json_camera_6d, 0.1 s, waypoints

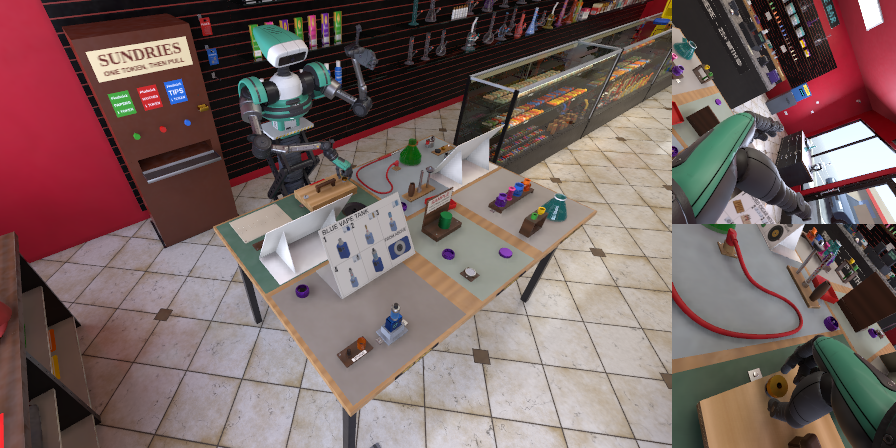R 48 -266 1968, 2 76 65, 98 12 -17, 23, tips 15 20 124, 15 74 125, 6 43 74, -10 40 66, -21 40 59. L 120 -770 1597, -32 51 -80, -93 -34 15, 96, tips 15 12 123, 21 -106 124, 4 -106 125, -13 -107 122, -28 -104 102. Base. Camera 1136, -2 -76 -65
{"right": {"position": [0.048, -0.266, 1.968], "rotation": [0.202, -0.641, 0.741, 0.979, 0.117, -0.166], "gripper": 0.023, "thumb": [0.015, 0.020, 0.124], "index": [0.015, 0.074, 0.125], "middle": [0.006, 0.043, 0.074], "ring": [-0.010, 0.040, 0.066], "little": [-0.021, 0.040, 0.059]}, "left": {"position": [0.120, -0.770, 1.597], "rotation": [0.197, -0.791, -0.580, -0.927, -0.343, 0.154], "gripper": 0.096, "thumb": [0.015, 0.012, 0.123], "index": [0.021, -0.106, 0.124], "middle": [0.004, -0.106, 0.125], "ring": [-0.013, -0.107, 0.122], "little": [-0.028, -0.104, 0.102]}, "base": [0.000, 0.000, 0.000]}

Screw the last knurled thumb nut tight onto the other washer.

{"right": {"position": [0.044, -0.286, 1.945], "rotation": [0.201, -0.641, 0.740, 0.979, 0.117, -0.165], "gripper": 0.020, "thumb": [0.016, 0.020, 0.124], "index": [0.015, 0.073, 0.125], "middle": [0.006, 0.043, 0.075], "ring": [-0.010, 0.040, 0.066], "little": [-0.022, 0.040, 0.059]}, "left": {"position": [0.120, -0.771, 1.597], "rotation": [0.197, -0.791, -0.580, -0.927, -0.343, 0.153], "gripper": 0.096, "thumb": [0.015, 0.012, 0.123], "index": [0.021, -0.106, 0.124], "middle": [0.004, -0.106, 0.125], "ring": [-0.013, -0.107, 0.122], "little": [-0.028, -0.104, 0.102]}, "base": [0.000, 0.000, 0.000]}
